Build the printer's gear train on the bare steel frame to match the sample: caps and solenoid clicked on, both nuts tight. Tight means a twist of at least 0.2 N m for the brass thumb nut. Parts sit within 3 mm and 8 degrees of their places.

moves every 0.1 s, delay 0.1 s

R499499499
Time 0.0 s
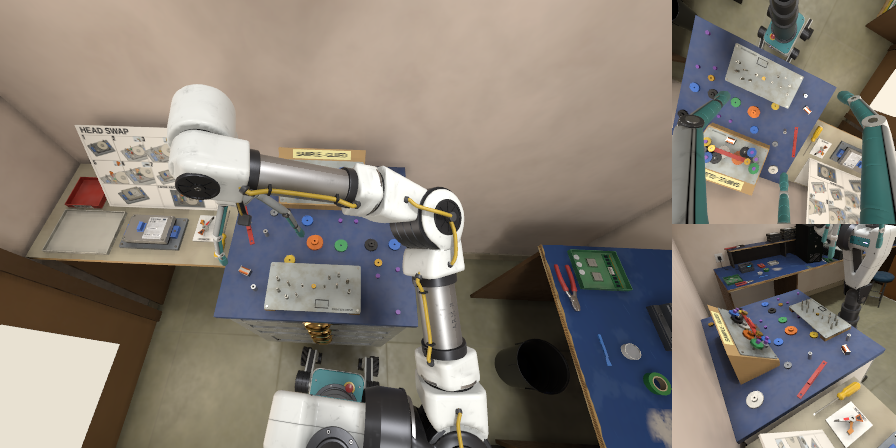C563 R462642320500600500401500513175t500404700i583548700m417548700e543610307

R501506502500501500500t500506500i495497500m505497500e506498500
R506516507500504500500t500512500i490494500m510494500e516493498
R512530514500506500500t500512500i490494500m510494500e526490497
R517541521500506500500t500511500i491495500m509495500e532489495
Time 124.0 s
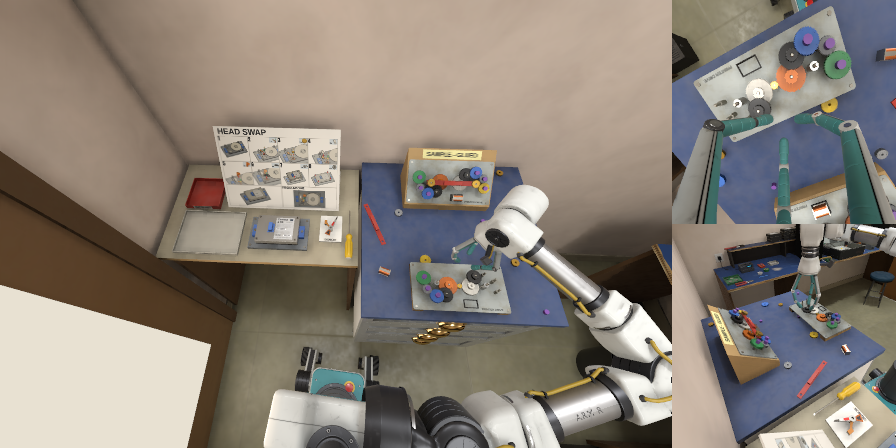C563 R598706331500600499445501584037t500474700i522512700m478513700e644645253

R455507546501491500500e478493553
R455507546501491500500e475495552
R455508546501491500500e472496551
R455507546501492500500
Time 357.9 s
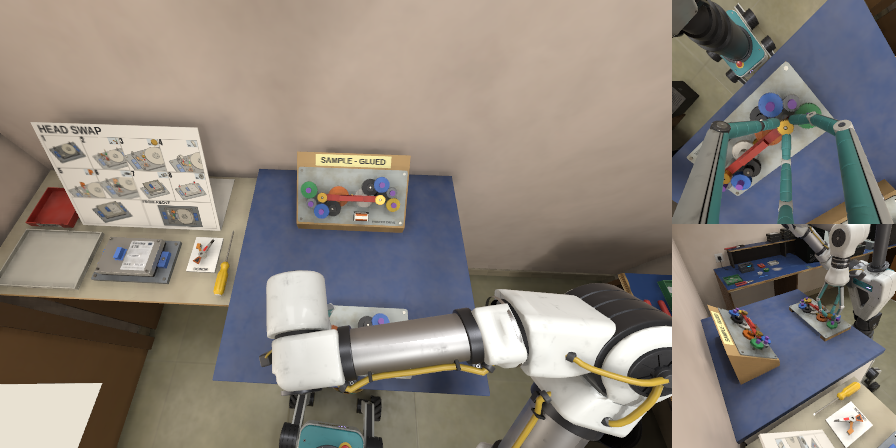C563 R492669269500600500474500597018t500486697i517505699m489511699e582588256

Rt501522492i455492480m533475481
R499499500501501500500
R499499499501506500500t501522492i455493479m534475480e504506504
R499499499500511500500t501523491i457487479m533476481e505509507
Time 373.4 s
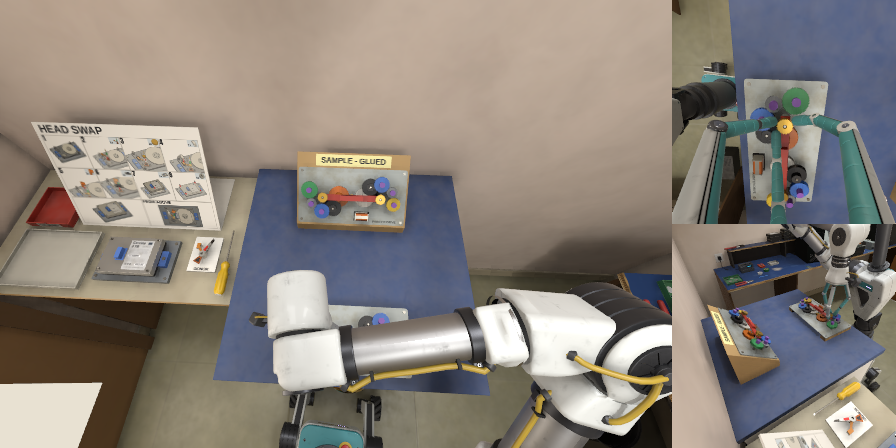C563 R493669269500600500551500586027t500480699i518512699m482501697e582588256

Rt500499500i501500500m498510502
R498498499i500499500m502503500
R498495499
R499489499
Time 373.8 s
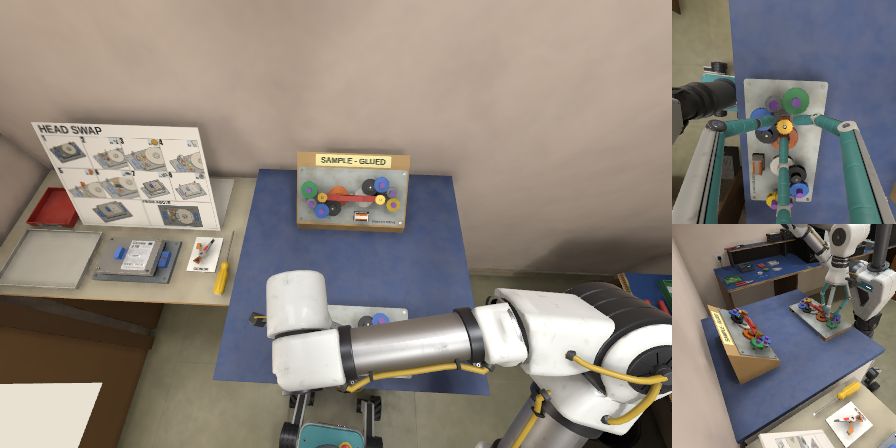C563 R492669269500600500551500586031t500479699i519511699m481511699e582588256

R499485499e503504502
R499487499e504505503
R499493499e504506504
hold
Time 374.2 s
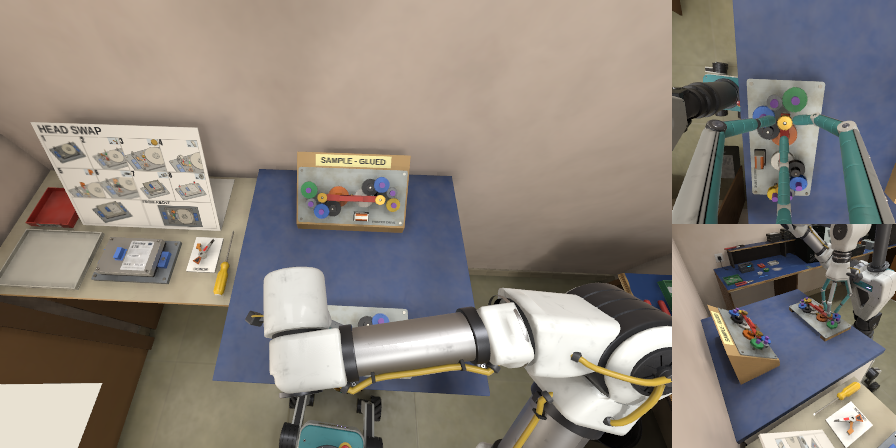C563 R492664269500600500551500586030t500479699i519511699m481511699e582588256

hold
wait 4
R498500499
hold
hold
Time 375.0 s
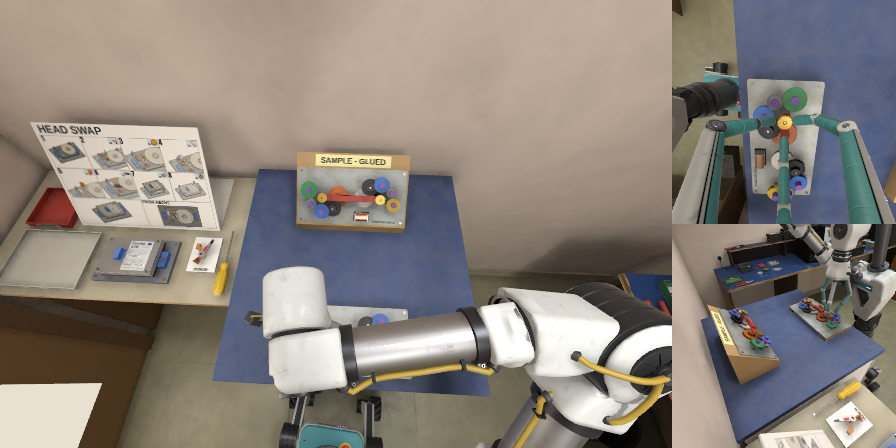C563 R492664269500600500551500586030t500479699i519511699m481511699e582588257

hold
R499489499t500496500i503502500m497501500
R499478500t500491500i508504500m492504500
R496465501t500486500i512507500m488507500e499502503
R493458503t500484500i514508500m486508500e495503506
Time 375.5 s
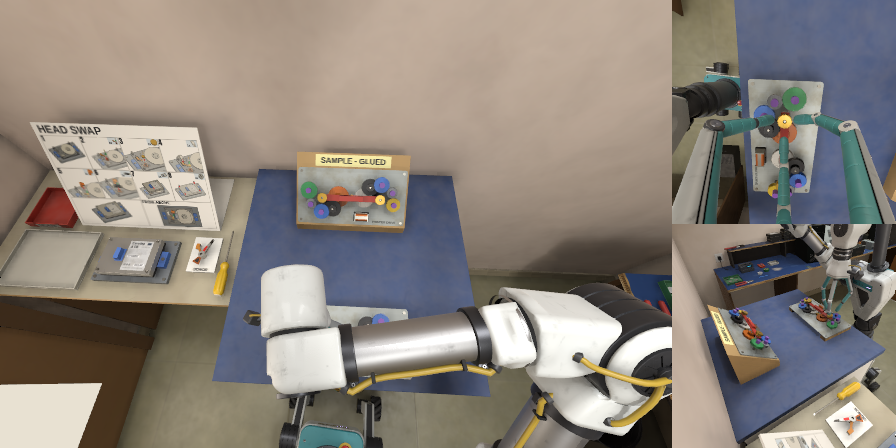C563 R492660269500600500551500586042t500472699i524514700m476514700e582587256

R488454506500500500500
R484453509
R483456509
R485464508
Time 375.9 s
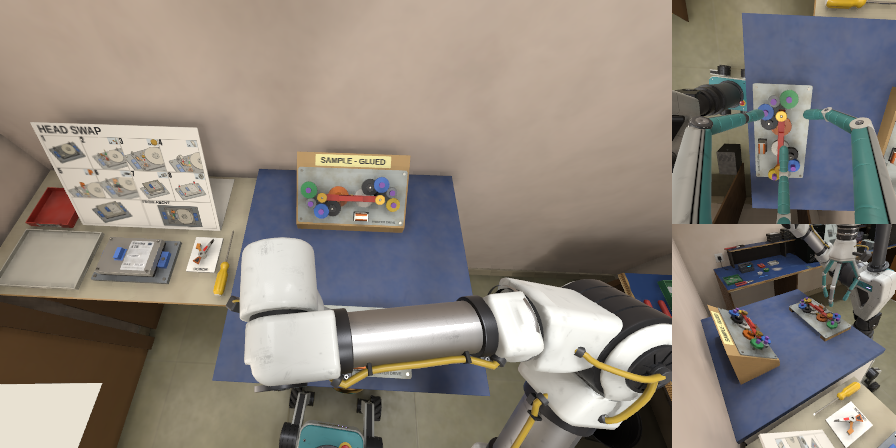C563 R488644272499600500551500586069t500459699i535520699m465520699e576586257

R490478505
hold
hold
hold
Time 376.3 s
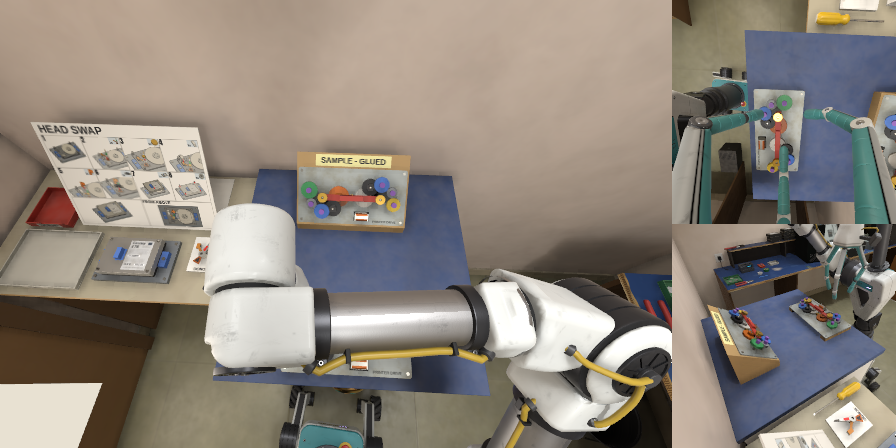C563 R485637274500600500551500586069t500459699i536521699m464520699e573584257

R499499499
hold
hold
hold
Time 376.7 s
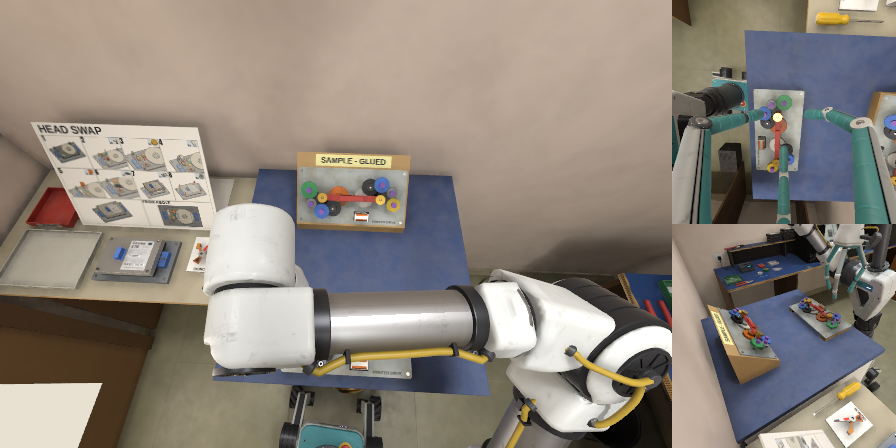C563 R485637274500600500551500586069t500459699i536521699m464520699e573584256

hold
hold
hold
hold
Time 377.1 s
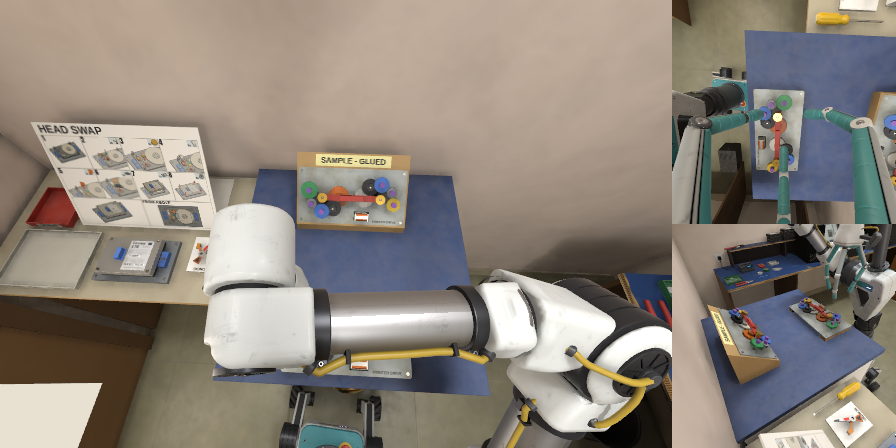C563 R485637274500600500551500586069t500459699i536521699m464520699e573584256

done
